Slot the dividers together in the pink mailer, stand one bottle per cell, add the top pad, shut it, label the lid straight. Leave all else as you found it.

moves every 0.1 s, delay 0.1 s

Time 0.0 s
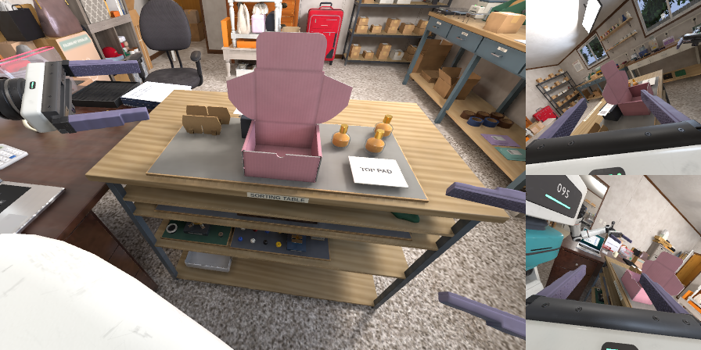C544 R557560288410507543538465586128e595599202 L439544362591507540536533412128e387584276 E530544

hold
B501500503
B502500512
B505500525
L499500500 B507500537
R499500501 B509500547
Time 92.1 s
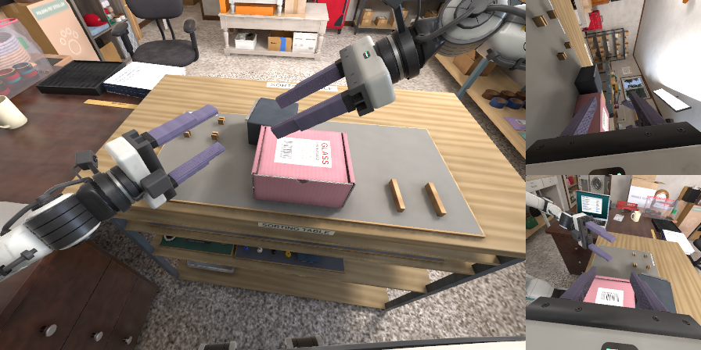C551 R506560336419557510512500599080e619525282 L478567338567500574500400500080e375575239 E497550

done
